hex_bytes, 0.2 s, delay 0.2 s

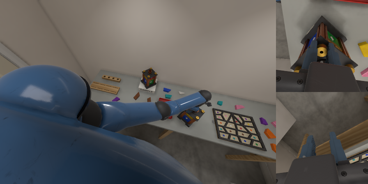R 744 670 -230, 0 100 0, -78 0 62, 32. L 416 718 303, 0 100 0, 35 1 94, 21. Base. Camera 891, 0 83 56, 100 0 0

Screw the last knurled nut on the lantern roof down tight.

800800800800800800A9F8047F58017FD808D58FF0800800800
